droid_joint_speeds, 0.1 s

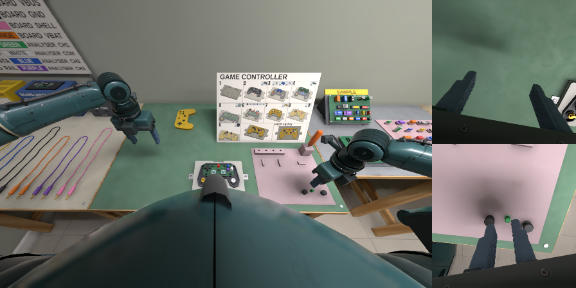R joints 53 85 -77 127 73 -73 24, 308 -354 64, 0 0 -100, 33 -94 0, 22. L joints 75 55 -81 105 81 -89 49, 447 256 129, 0 0 -100, -1 -100 0, 75. Torso joints 419. Base. Head 0 52. Camera 104 -1 536, 62 0 -78, -1 -100 0

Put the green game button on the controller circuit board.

[-0.09, 0.00, -0.06, -0.07, -0.08, 0.14, -0.01, 0.80, 0.00, 0.01, 0.00, 0.02, 0.00, 0.00, 0.01, 0.32, 0.001, 0.000, 0.000, 0.00, 0.00, 0.00]
